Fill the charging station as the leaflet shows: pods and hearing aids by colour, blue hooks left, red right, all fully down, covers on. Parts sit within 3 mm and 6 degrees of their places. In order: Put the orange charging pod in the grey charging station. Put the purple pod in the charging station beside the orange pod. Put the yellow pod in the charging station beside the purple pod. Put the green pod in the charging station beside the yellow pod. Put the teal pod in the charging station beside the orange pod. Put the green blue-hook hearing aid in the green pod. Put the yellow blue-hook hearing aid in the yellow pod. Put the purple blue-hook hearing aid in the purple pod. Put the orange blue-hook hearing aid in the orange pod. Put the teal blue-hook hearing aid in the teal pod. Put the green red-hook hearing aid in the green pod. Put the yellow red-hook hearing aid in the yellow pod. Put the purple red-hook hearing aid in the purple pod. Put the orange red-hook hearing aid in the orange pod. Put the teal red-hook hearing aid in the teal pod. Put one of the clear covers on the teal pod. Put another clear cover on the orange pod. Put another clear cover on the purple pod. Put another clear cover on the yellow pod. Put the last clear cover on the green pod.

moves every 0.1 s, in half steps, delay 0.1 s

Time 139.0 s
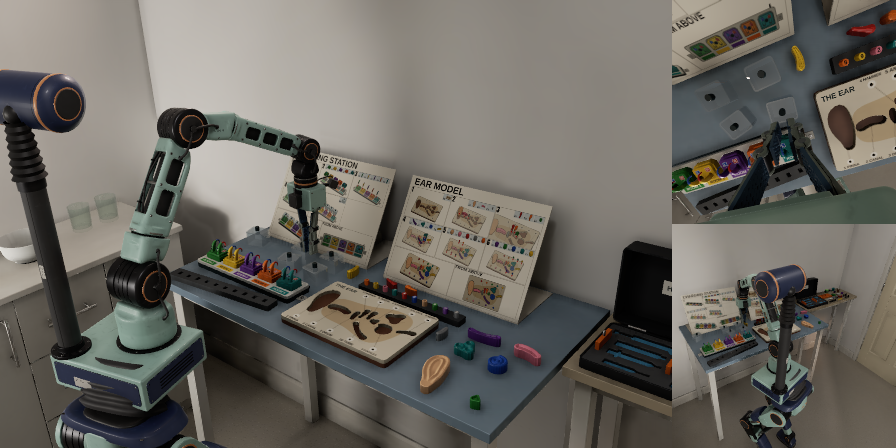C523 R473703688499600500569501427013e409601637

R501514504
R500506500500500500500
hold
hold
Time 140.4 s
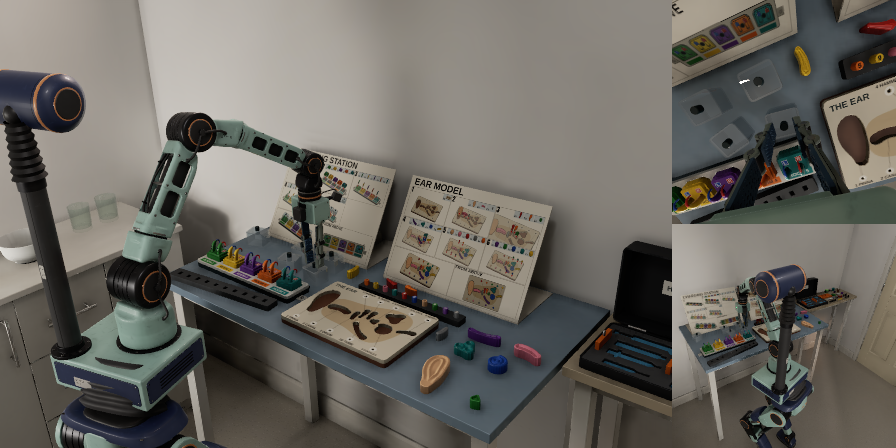C523 R474714689500600500568500426032e412605641

hold
hold
R500500500500500500468
hold
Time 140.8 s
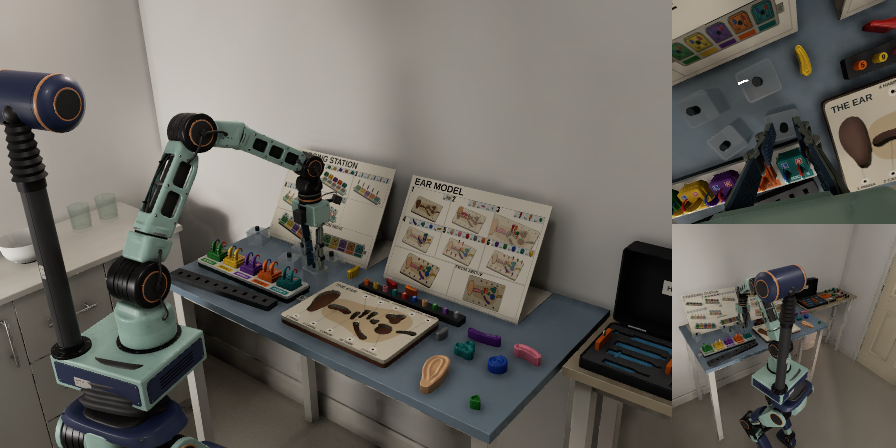C523 R474715689500600500568500426030e412605642

hold
hold
hold
hold
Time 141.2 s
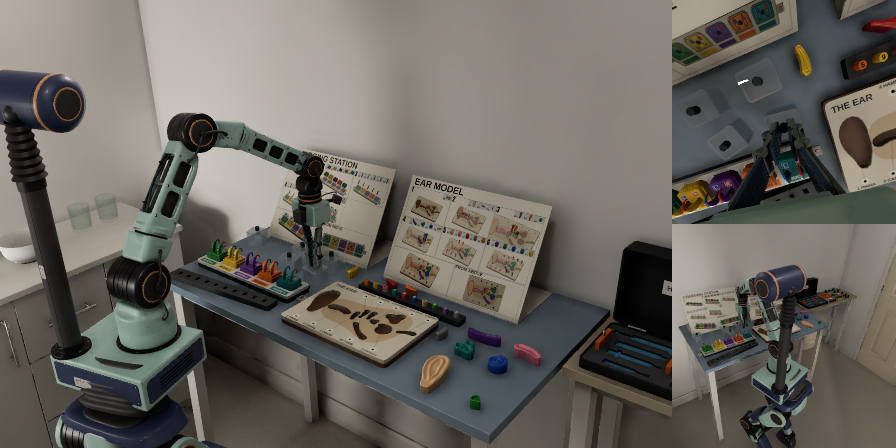C523 R474715689500600500568500426013e412605642

R500496500
R500484500
R500464500
R499432498
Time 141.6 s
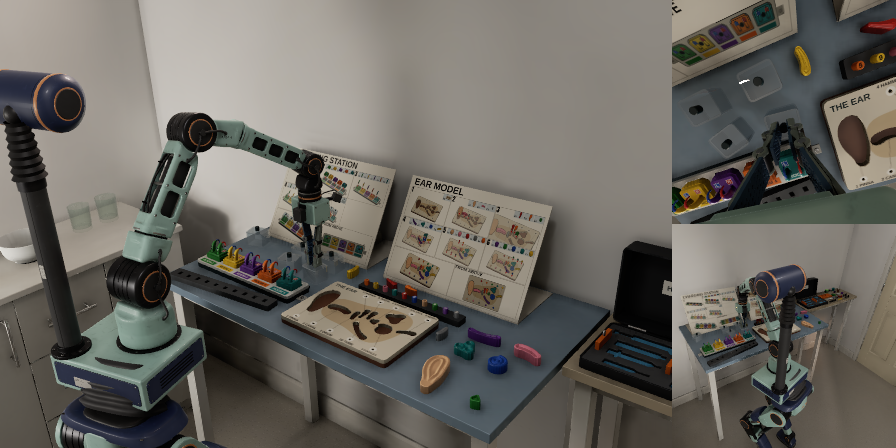C523 R474712689500600500568500426013e412604641

R494406493
R470406475500494500500
R444422458500490500500
R431456447500488500500
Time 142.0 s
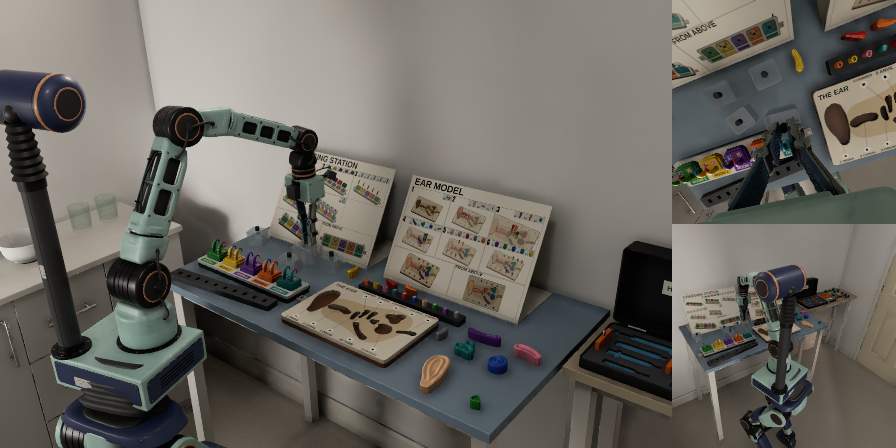C523 R468692684501600501571500429013e403596630

R433492446499490502500
R452518462497492503500
R473522479
R487518491498498501500
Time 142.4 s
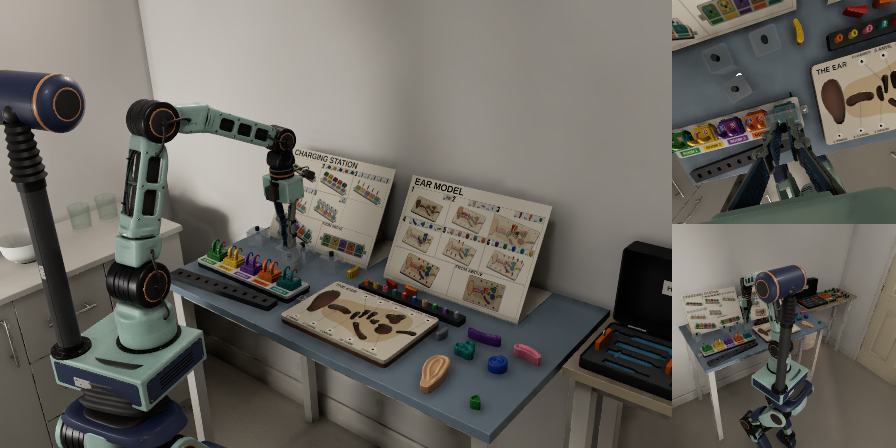C523 R457693676500600500574500433013e396592621

R497510497
R500504500
hold
hold
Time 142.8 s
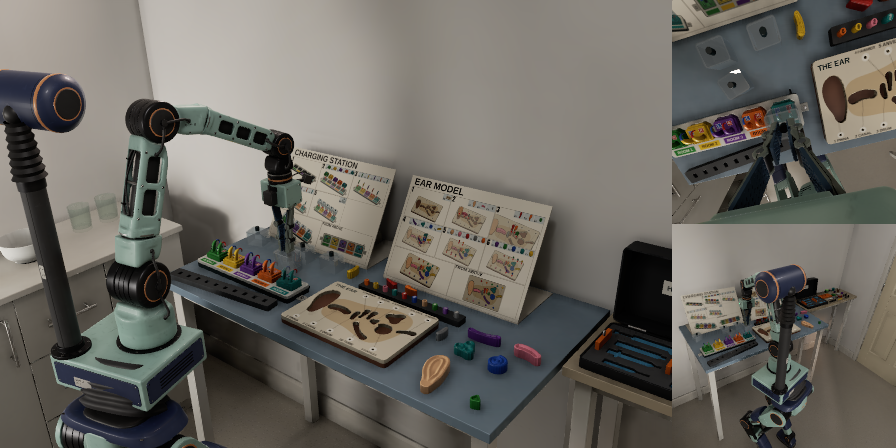C523 R457695675500600500575500434013e396591621

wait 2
R500512500
R500524500
R500538500
R500544500
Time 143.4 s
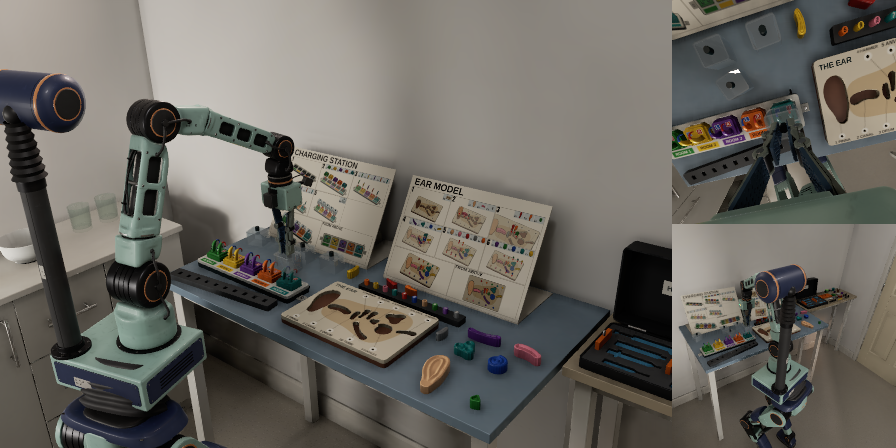C523 R457697675500600500575500434013e397592622

R500538500502500499500
R500526500
R499518498
R500512500
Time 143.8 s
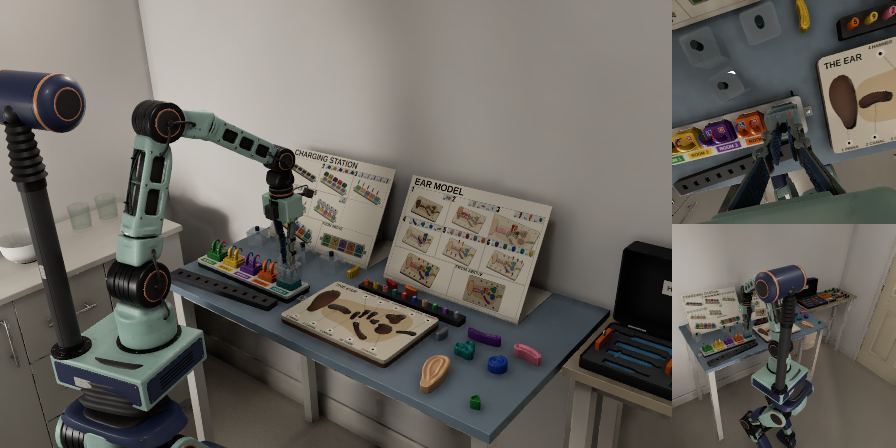C523 R457705675500600500575500434013e398593625

R500506500
hold
hold
R500504500500500500519
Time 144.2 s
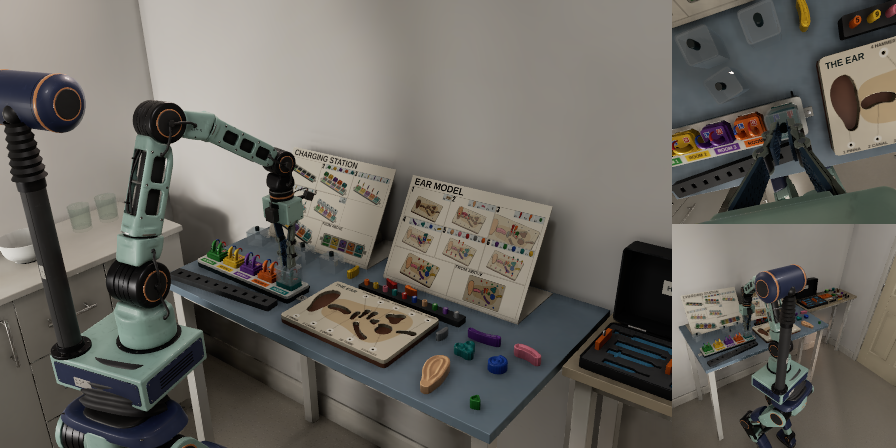C523 R457706675500600501575500434013e399593625

hold
hold
hold
hold
